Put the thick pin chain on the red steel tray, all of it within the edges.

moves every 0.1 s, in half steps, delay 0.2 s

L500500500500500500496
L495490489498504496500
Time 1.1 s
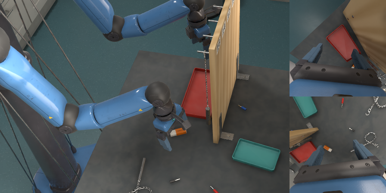C549 R481829479515599502443511419094e396797482 L509829578507600497540495409094e430797584

L489476475497510490489
L483462458498514484500
R498498500 L476450441496520477493
L475442433495524473500
L475440433497524472492
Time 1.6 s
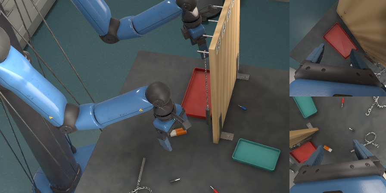C549 R481829479515599502443511419094e396797482 L507823571516598495532490406077e426798583

L477440433499522472500
L479440431499522472493
L482440430499522472500
L482440430501522472493
L484438430503520472500
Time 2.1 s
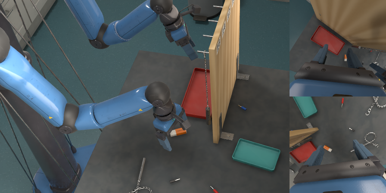C549 R481829479515599502443511419094e396797482 L500806552541590487506483402061e416801580

L488438428503520470496
L492438427503520470500
L494438427505520470500
L500442430505518470500
L505446434505516472500
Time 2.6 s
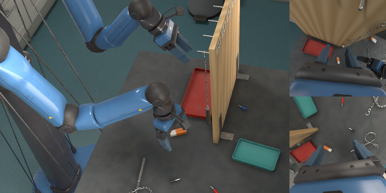C549 R481829479515599502443511419094e396797482 L497789531561576480482488402050e414801576

L508454445505512476500
L509466457504508482500
L507480473503506488500
L506490487503504494500
L503494494500502496500
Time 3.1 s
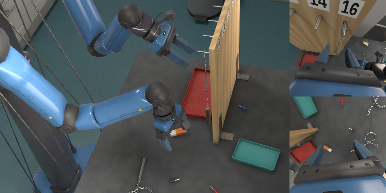C549 R481829479515599502443511419094e396797482 L498776516574563475469499405050e416799568

hold
hold
L502502500500500500488
L517510494
L534518488500500502478
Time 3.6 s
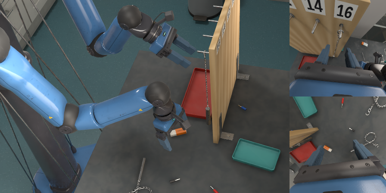C549 R481829479515599502443511419094e396797482 L499776515575561475468500405050e416799567

L544520485
L544520485
L534512488
L523504492
L510502497
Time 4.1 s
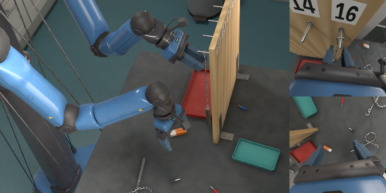C549 R481829479515599502443511419094e396797482 L509780511575562475468500405028e420798566

hold
hold
L498500500500500498472
hold
hold
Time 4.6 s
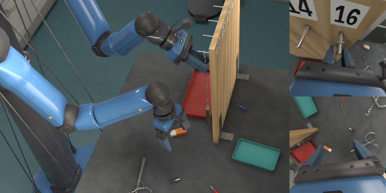C549 R481829479515599502443511419094e396797482 L511781510575561475468500405028e421797565

hold
hold
hold
hold
L500498500
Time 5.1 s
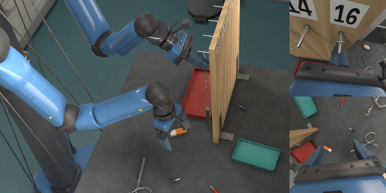C549 R481829479515599502443511419094e396797482 L511781510575561475468500405005e421797565

hold
hold
hold
hold
hold
hold
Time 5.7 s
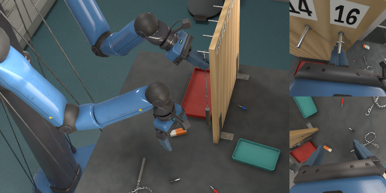C549 R481829479515599502443511419094e396797482 L511781510575561475468500405005e421797565

hold
L494496501
L485492504
L477492508
L471496509
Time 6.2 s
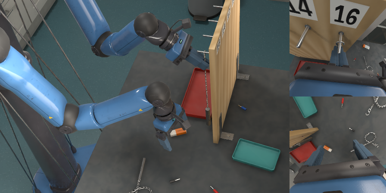C549 R481829479515599502443511419094e396797482 L510780511575561475468500405005e421797565

L469498511
L470500513
L475504523496500504500
L480506536493500505500
L481510544493500505500
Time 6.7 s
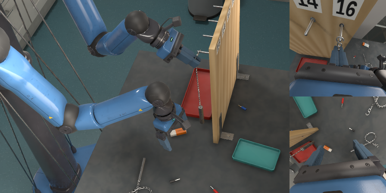C549 R481829479515599502443511419094e396797482 L503780513575561475468500405005e417799568

L481510544494500503500
L487510541492502503500
L494510538491502505500
L502510534493500505500
L509510531494500503500
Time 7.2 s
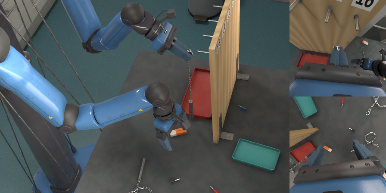C549 R481829479515599502443511419094e396797482 L498783524572562470467492406005e410802577

L511510531494500503500
L509508529494500503500
L504504519
hold
L500498500500500500500
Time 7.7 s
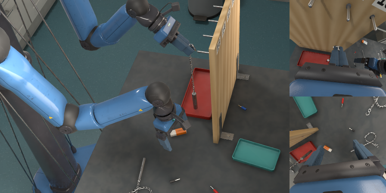C549 R481829479515599502443511419094e396797482 L500786533569563465468484407005e407802581

hold
hold
hold
hold
hold
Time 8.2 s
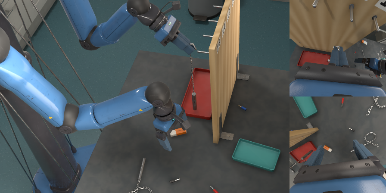C549 R481829479515599502443511419094e396797482 L500786534569563465468484407005e407802581

hold
hold
hold
hold
hold
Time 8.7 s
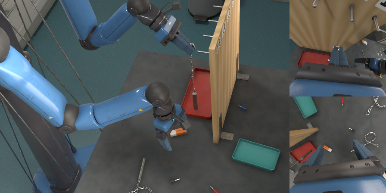C549 R481829479515599502443511419094e396797482 L500786534569563465468484407005e407802581

hold
hold
hold
hold
hold
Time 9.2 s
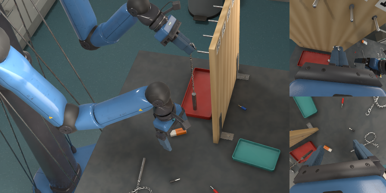C549 R481829479515599502443511419094e396797482 L500786534569563465468484407005e407802581

hold
hold
hold
hold
hold
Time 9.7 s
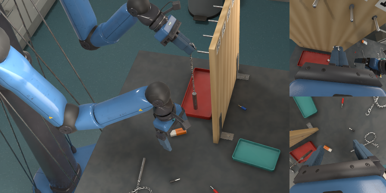C549 R481829479515599502443511419094e396797482 L500786534569563465468484407005e407802581

hold
hold
L507512525500494500500
L515526550500488500500
L519534564500484500500
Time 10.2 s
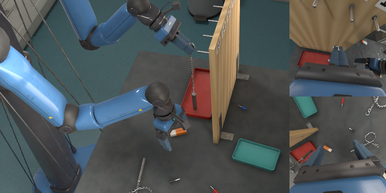C549 R481829479515599502443511419094e396797482 L500786534569563465468484407005e407802581

L522538573500480500500
L522538573500480500500
L521534569500482502500
L519538564502482502500
L520542559502484500500
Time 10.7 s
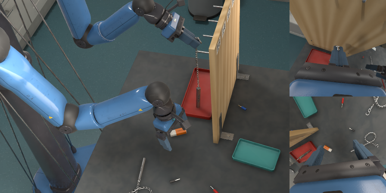C549 R481829479515599502443511419094e396797482 L506795551573563476482483403005e400803586

L515550548502486500500
L510558537500490502500
L507568527500492502500
L504576519
L503586512502498502500
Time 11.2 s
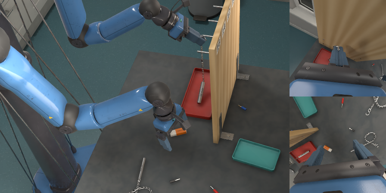C549 R481829479515599502443511419094e396797482 L511811567575565486496483401005e394803587

L501594508502498504500
L499596506500498504500
L495596506500498504500
L491596507
L489592509502498502500
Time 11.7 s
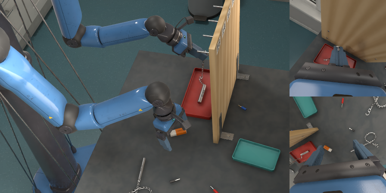C549 R481829479515599502443511419094e396797482 L512836570573567489499484401005e390803588

L487586513502498504500
L486578515500498504500
L487564513500496502500
L491548511
L495526508502498502500
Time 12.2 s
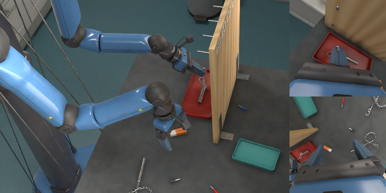C549 R481829479515599502443511419094e396797482 L509861573571569490502484401004e389803587

hold
hold
hold
L498498500498500500528
hold
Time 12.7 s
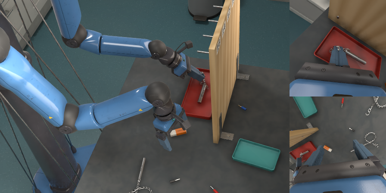C549 R481829479515599502443511419094e396797482 L508865574571570492503485401004e389803587

L500500500
hold
hold
hold
hold
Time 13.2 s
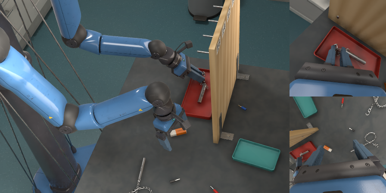C549 R481829479515599502443511419094e396797482 L508865574571570491503484401026e389803587

hold
L496494500500500500511
L484478502
L469458505500500500520
L457438505
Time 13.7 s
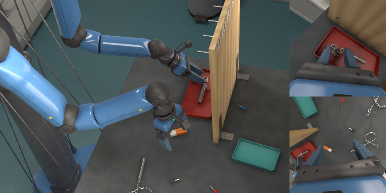C549 R481829479515599502443511419094e396797482 L507864574571570491503484401043e389803587

L451426505500500500525
L451420505
L455424505500500500516
L465438504
L477456504
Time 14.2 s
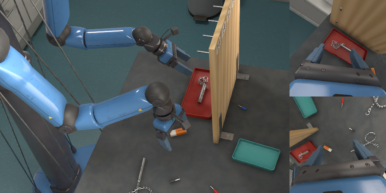C549 R481829479515599502443511419094e396797482 L493843576571570491503484401094e372800589

L490478501
hold
hold
hold
hold
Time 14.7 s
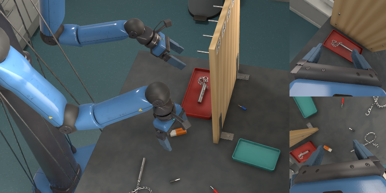C549 R481829479515599502443511419094e396797482 L490838576571570491503484401094e369799590

hold
hold
hold
hold
hold
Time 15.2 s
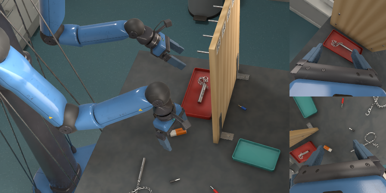C549 R481829479515599502443511419094e396797482 L490838576571570491503484401094e369799590

done
